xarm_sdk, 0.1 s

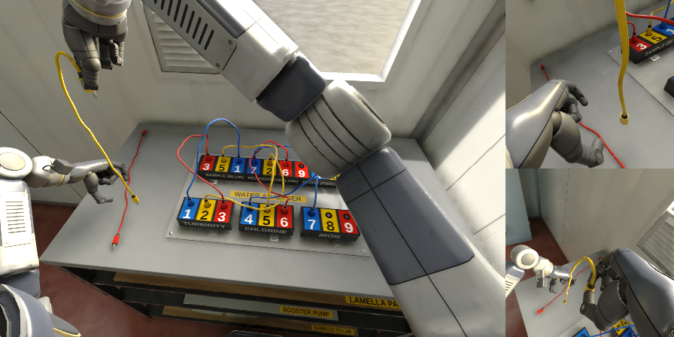R 428 304 1209, -21 28 -94, 79 61 0, 2, tips 17 34 107, 19 57 109, 6 45 63, -10 43 56, -22 42 51. L 468 425 874, -4 -34 -94, -99 10 0, 39, tips 15 -10 114, 15 -84 116, 6 -44 74, -10 -41 66, -21 -39 60. Base. Camera 113 10 1386, 68 6 -73, 9 -100 0
right.set_servo_cartesian([428.1, 304.1, 1209.4, 179.9, -20.5, 128.0])
right.set_gripper_position(14)
right.move_thumb(17.1, 34.3, 106.9)
right.move_index(18.6, 57.2, 109.4)
right.move_middle(6.4, 44.6, 62.7)
right.move_ring(-10.1, 43.3, 55.8)
right.move_little(-21.9, 41.8, 51.2)
left.set_servo_cartesian([467.6, 425.5, 874.0, 180.0, -20.2, -95.8])
left.set_gripper_position(344)
left.move_thumb(15.4, -9.9, 114.4)
left.move_index(15.3, -83.8, 115.6)
left.move_middle(6.4, -43.8, 74.1)
left.move_ring(-9.7, -40.6, 66.1)
left.move_little(-21.3, -38.8, 59.8)
base.move(0.0, 0.0, 0.0)

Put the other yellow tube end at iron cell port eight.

right.set_servo_cartesian([428.1, 304.1, 1209.5, 179.9, -20.5, 128.0])
right.set_gripper_position(0)
right.move_thumb(19.8, 58.9, 88.1)
right.move_index(24.6, 31.2, 85.4)
right.move_middle(6.4, 44.6, 62.6)
right.move_ring(-10.2, 43.6, 55.6)
right.move_little(-21.3, 41.1, 51.5)
left.set_servo_cartesian([466.0, 419.4, 870.9, 179.8, -19.7, -98.8])
left.set_gripper_position(235)
left.move_thumb(16.4, -21.9, 106.4)
left.move_index(16.3, -71.8, 107.6)
left.move_middle(6.4, -43.8, 74.2)
left.move_little(-21.1, -38.8, 59.9)
base.move(-0.1, -0.2, 0.0)
